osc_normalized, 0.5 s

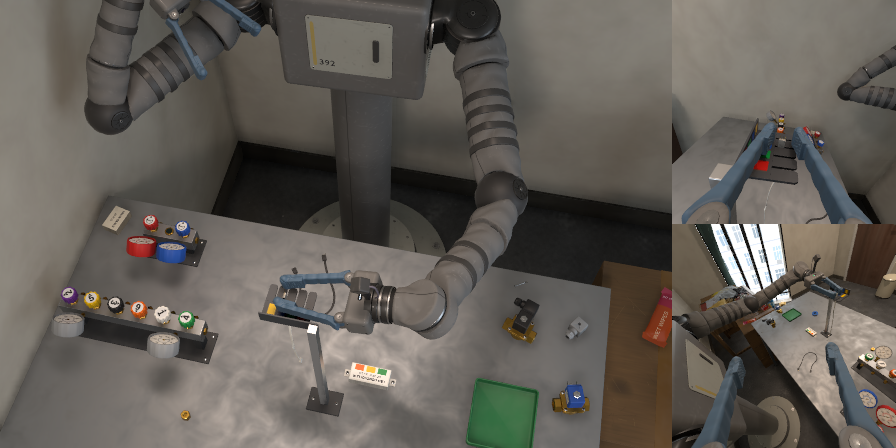R 268 -195 508, 43 74 -51, 86 -52 -3, 124. L 676 2 369, -2 -98 -18, -100 2 0, 26. Camera 1253 271 1617, -50 -15 -85, -21 98 -5

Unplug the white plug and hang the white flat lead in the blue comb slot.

[0.000, 0.000, 0.000, 0.000, 0.000, 0.000, -1.00, -0.046, 0.236, 0.171, 0.170, -0.002, -0.001, 0.58]
